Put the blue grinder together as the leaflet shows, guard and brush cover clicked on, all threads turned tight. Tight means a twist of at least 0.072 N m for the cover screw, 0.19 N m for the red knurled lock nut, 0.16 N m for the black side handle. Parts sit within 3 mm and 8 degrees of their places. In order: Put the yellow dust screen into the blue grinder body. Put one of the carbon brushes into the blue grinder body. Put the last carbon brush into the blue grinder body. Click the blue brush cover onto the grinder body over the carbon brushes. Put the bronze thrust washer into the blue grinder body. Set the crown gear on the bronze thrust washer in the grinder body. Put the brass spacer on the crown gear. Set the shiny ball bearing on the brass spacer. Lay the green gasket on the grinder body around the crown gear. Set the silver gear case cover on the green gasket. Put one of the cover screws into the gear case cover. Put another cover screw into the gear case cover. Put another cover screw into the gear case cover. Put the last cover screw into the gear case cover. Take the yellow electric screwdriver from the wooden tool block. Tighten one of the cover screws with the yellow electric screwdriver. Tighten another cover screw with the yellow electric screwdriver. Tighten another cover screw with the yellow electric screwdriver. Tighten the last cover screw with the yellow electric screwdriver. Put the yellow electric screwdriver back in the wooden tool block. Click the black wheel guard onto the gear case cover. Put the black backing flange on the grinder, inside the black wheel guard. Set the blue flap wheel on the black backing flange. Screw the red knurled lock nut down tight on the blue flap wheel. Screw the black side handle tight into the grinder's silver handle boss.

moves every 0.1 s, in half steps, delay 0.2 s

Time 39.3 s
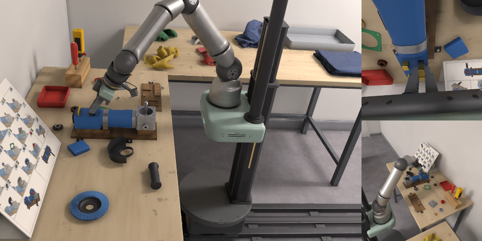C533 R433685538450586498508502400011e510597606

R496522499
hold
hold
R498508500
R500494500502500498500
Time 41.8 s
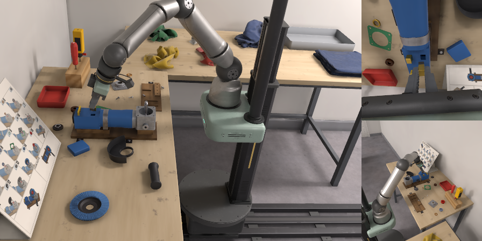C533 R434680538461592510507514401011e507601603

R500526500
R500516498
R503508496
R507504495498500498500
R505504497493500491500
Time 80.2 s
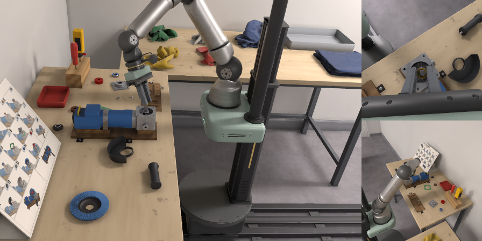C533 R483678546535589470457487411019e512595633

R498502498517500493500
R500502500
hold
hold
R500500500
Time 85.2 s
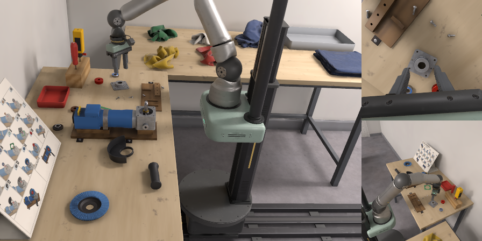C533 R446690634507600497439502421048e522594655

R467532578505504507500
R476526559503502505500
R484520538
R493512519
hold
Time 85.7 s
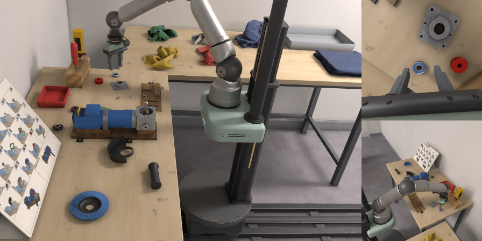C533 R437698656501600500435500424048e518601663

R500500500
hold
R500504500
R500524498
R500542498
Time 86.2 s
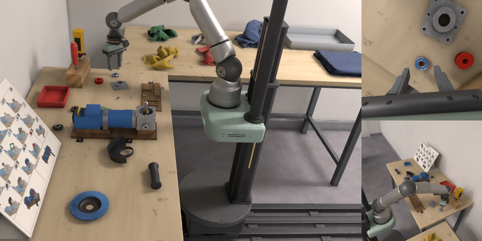C533 R436700658500600500435500424048e517602664

R500538500
R502524502
R500518500
R500516498
R500510498
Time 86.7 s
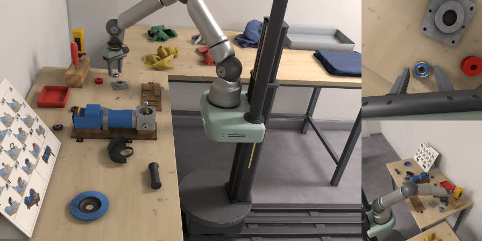C533 R436708658500600500435500424048e514605666

R500504500
hold
R500500500500502502460
R500500500500502502460
R500500502500500500463
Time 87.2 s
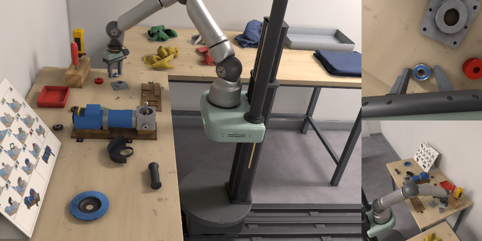C533 R436710658500600500435500424048e513606666

hold
R500500500
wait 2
R500488500
R501476494
R511468471
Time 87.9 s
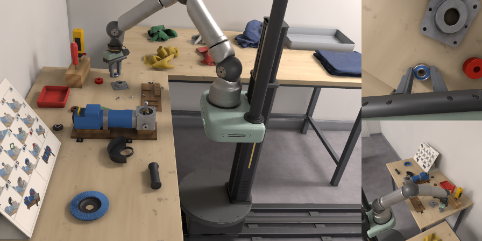C533 R436710658500600500435500424033e514606666

R523464447
R531460426
R535462415
R537462411
R537464411
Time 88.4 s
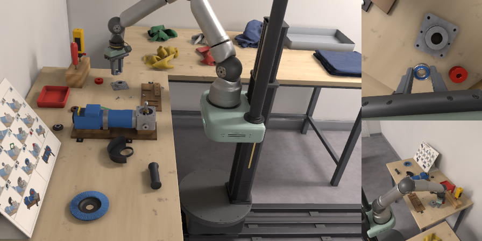C533 R440701647499600500435500424033e519599660

R538466409e527472462
R537466411
R537466411
R538468409
R538468409
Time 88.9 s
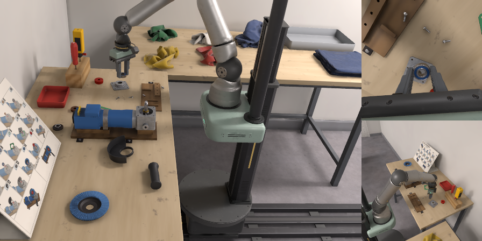C533 R451691622500600500435500424033e526590648

R538468409
R538470409
R538472409
R538474407
R538474407
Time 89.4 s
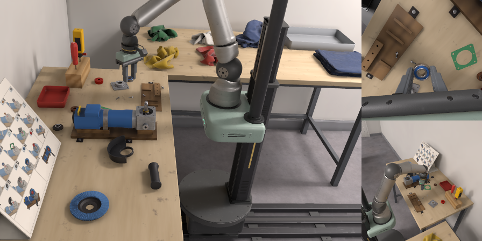C533 R461682597500600500435500424033e533584636

R538474409
R538474409
R538476407
R538480407
R536486409
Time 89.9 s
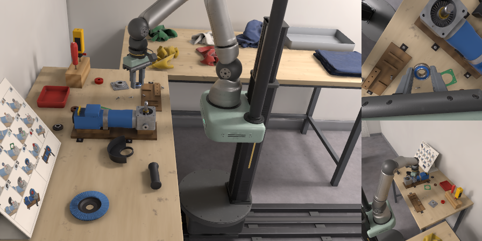C533 R472675571500600500435500424033e535583627

R534492417
R524500441
R514508464
R507508485
hold
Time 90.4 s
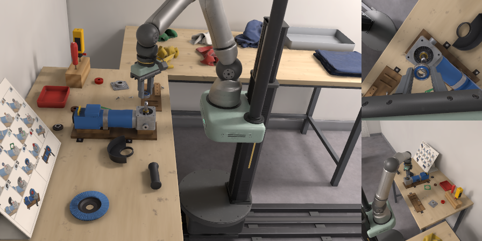C533 R481672548500600500435500424033e530585619

R500500500
hold
hold
R500508502
R500514502
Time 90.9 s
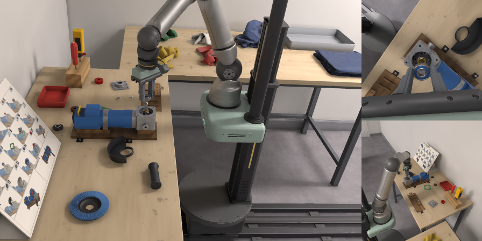C533 R482673546500600500435500424033e528585618

R500516500
R500514500498500502500
R500514502488500510500e520490515
R502512502479500517500
R504510503484500511500
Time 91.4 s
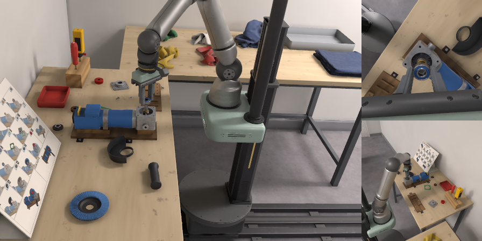C533 R482677546498600498435497424033e527586618

R502510502
R498510498
R495510495505500497500
R497512495514500490500
R496512497521500483500
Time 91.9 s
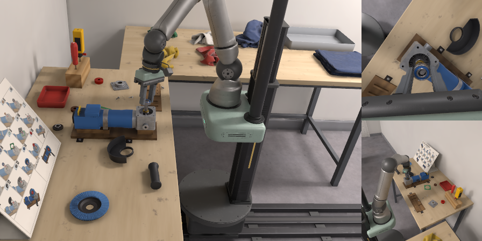C533 R482678546491599489436486425033e533583621

R498514500514500486500
R500514500
R500520500
R500524500
R500524500
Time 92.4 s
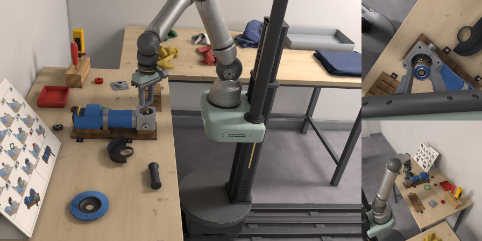C533 R482678546500600499435500424033e525586618

hold
hold
hold
R500528500
R500536500
R500540500
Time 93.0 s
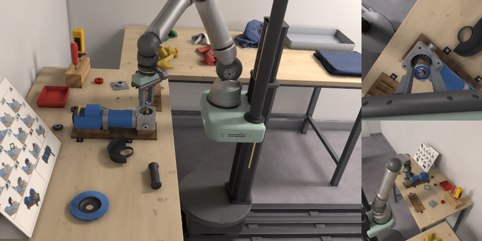C533 R482679546500600499435499424033e525587618

R500540500
R500536500
R500532500
R500528500
R500524500
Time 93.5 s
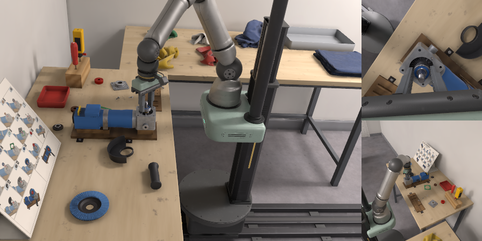C533 R482685546500600500435499424033e523588618

R500524500
hold
hold
R500512500
R500502500500500498510
R500500500500500498509
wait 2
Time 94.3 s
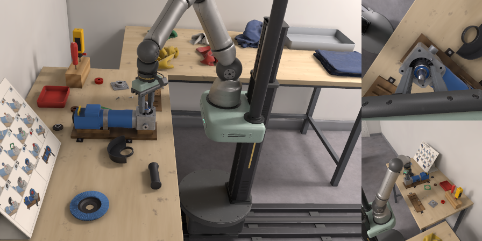C533 R482685546500600500435500424043e522588618

hold
R500496500
R500490500
R500468500
R500448500
R500448500
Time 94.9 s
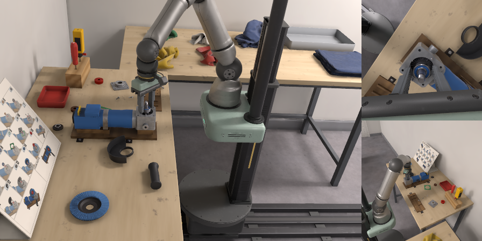C533 R482684546501600500435500424042e523588618

R500458500
R500476500
hold
hold
hold
